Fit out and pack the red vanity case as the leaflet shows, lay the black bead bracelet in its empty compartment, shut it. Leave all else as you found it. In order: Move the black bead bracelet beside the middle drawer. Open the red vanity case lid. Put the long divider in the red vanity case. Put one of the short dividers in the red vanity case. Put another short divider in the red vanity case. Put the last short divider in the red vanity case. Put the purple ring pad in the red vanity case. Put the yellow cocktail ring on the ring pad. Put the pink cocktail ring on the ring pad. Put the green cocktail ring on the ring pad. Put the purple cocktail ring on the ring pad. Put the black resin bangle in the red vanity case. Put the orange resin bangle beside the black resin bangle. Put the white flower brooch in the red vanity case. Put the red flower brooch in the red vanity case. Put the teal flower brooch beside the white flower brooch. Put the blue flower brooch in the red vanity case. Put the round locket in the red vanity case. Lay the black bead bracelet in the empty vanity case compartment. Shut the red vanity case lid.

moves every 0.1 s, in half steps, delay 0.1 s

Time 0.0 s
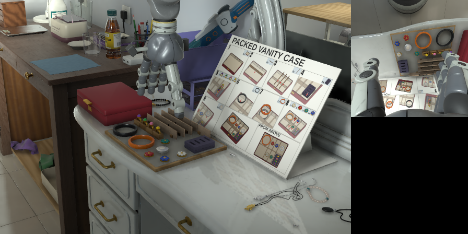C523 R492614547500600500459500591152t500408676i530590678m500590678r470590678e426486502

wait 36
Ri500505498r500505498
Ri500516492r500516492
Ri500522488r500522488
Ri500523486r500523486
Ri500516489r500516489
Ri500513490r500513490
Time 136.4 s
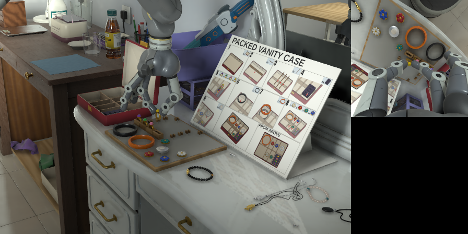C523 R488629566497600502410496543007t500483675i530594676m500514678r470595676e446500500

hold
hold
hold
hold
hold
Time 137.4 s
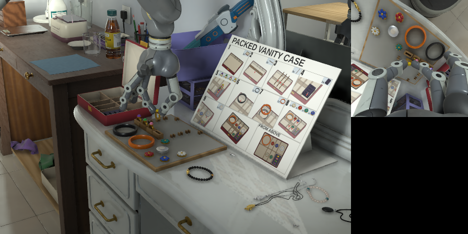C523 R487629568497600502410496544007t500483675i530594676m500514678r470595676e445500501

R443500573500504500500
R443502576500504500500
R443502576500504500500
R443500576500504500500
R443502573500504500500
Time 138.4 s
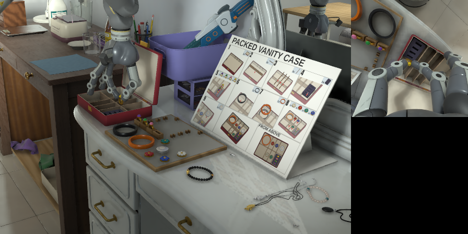C523 R457635605497600502414496550007t500483675i530594676m500514678r470595676e439508528

R500506500
hold
hold
hold
hold
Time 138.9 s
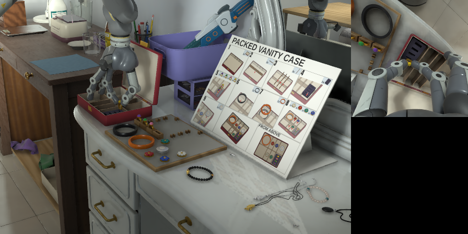C523 R457637606496600502414496550007t500483675i530594676m500514678r470595676e439509528

hold
hold
hold
hold
hold
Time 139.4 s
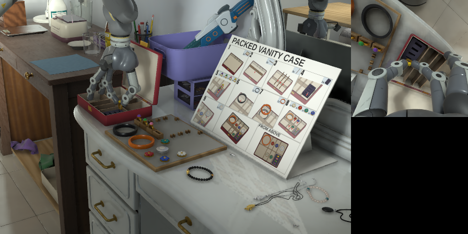C523 R457637606497600502414496550007t500483675i530594676m500514678r470595676e439509528

hold
hold
hold
R500504500500502500500
R502506499500504500500
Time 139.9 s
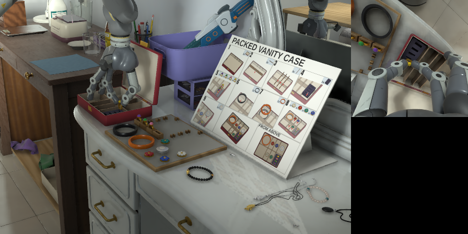C523 R457637606497600502414496550007t500483675i530594676m500514678r470595676e439509528

R502506499
R500504500
R500506500
R500508500
R500508500
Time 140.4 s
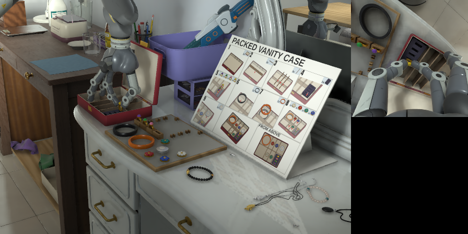C523 R457639605497600502414496551007t500483675i530594676m500514678r470595676e439510529

R500508500
hold
hold
hold
hold
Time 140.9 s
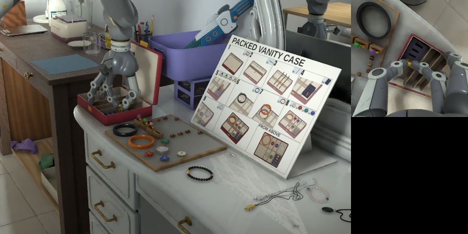C523 R457641606497600502414496552007t500483675i530594676m500514678r470595676e440510529

hold
hold
Rt500504499m500495498
Rt500501500m500499500
Rt500498500m500501500
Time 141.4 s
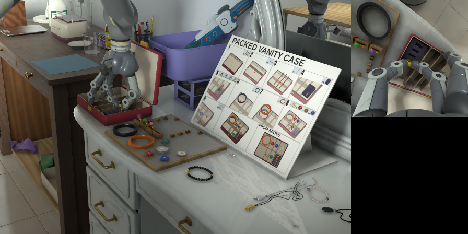C523 R457640606497600502414496552007t500483676i530594676m500514678r470595676e440510529

Rt500497500m500503500
hold
Ri500502499r500502499
Rt500499500i500513493r500514493
Rt500499500i500515492m500501500r500516491
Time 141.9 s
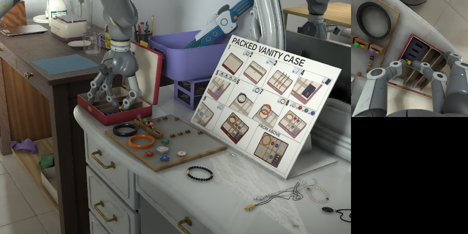C523 R457640606497600502414496551014t500480676i530595675m500518678r470596675e440510529

Ri500513493r500514492
Ri500508495r500508495
Rt500499500i500506497
hold
R500490500
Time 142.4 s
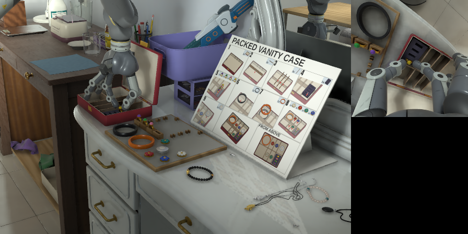C523 R457640606497600502414496551015t500480676i530611667m500518678r470613666e440510529

R500472500t500499500
R506452491500508500500i500504497r500504497
R517440476498520501500i500507494r500508494
R534446457498536501500i500508493r500509493e493464458
R551468436500552500500i500507494r500507494
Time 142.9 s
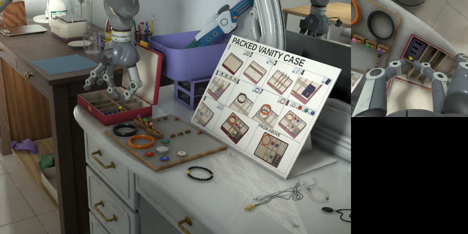C523 R460629602497600503421496561016t500479676i530618662m500518678r470619662e437503522

R559488423500564500500
R561498419498568501500i500503498r500502498
R562504421498566501500
R563508423500564500500r500501499
R548518436500552500500
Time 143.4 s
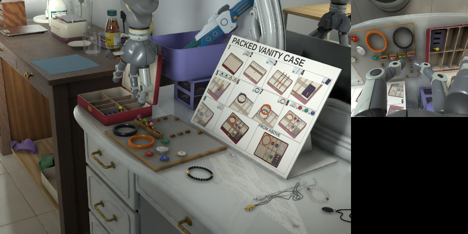C523 R476627583498600504465496594016t500479676i530625657m500518678r470624658e437497513

R527534462500530500500
R513536484499514498500
hold
R499502498
hold
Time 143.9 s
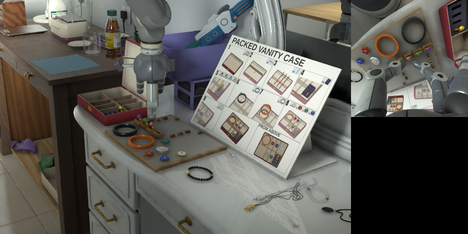C523 R483633574500600504493496600016t500479676i530624657m500518678r470624657e439499512

hold
hold
hold
hold
hold
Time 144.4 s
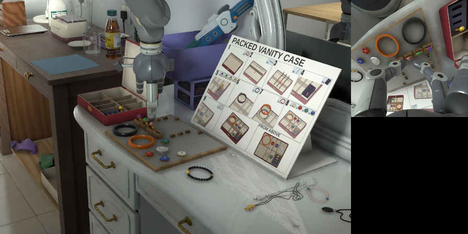C523 R483633573500600504492496600016t500479676i530624657m500518678r470624657e439498512

hold
hold
hold
hold
hold
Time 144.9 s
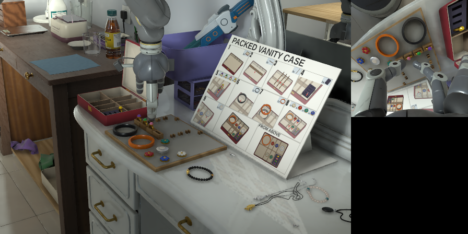C523 R483633573500600504492496600016t500479676i530624657m500518678r470624657e439498512

hold
hold
R500522500
R500542500
R500540500
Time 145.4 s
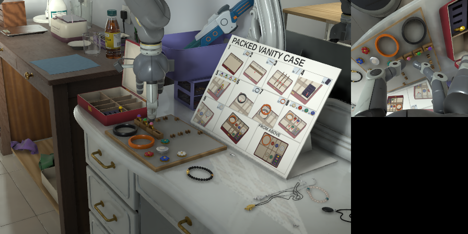C523 R483637573500600504492496600016t500479676i530624657m500518678r470624657e441501513

R500526500
R499512498
hold
hold
hold
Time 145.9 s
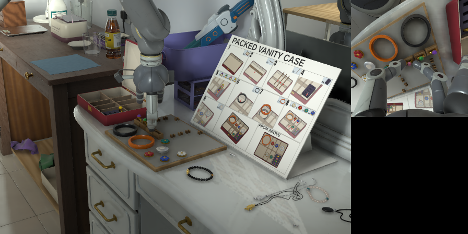C523 R483642573500600504492496600016t500479676i530624657m500518678r470624657e442503514

hold
hold
hold
Rt500499501
hold
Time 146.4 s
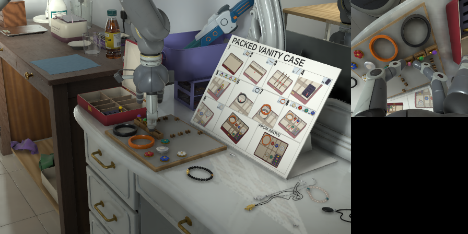C523 R483642573500600504492496600016t500479676i530624657m500518678r470624657e442502514

hold
hold
hold
hold
hold
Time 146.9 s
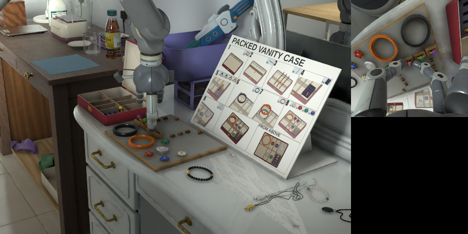C523 R483642573500600504492496600016t500479676i530624657m500518678r470624657e442502514

Rt500505500m500495500
hold
Rt500506500m500495500
Rt500501500m500499500
Rt500503498i500498501m500494497r500498502
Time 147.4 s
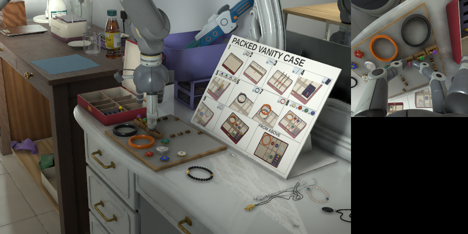C523 R483642573500600504492496600010t500482676i530624657m500515678r470624657e442502514

Rt500506497i500494505m500490496r500494505
Rt500508497i500493506m500488495r500493506
Ri500492506r500492506
Ri500492506r500492506
Ri500492506r500492506
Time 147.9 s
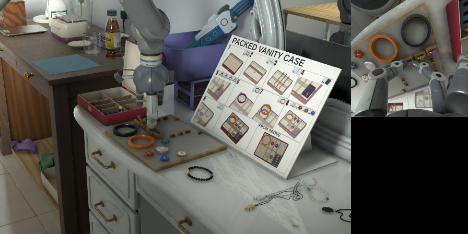C523 R483642573500600504492496600007t500483676i530617663m500514678r470618662e442503514

Rt500507497i500492505r500492505
Ri500492505r500492505
R500496500i500492505r500492505
R500486500i500492505r500492505
R500476500i500492504r500492504
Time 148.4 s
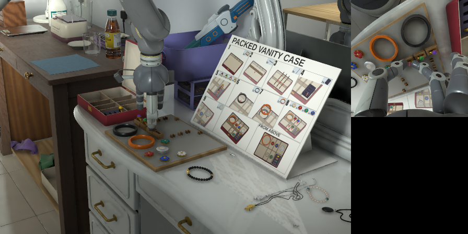C523 R483641573500600504492496600007t500484676i530604672m500514678r470605671e442502514

R500466500r500493504
R500458500i500496502r500494503
R500454500i500497501
R500458500
R500476500
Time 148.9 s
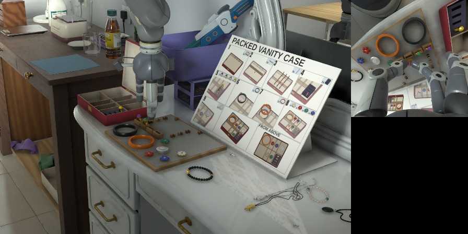C523 R483632573500600504492496600007t500484676i530597676m500514678r470596676e438497511

hold
hold
hold
hold
hold
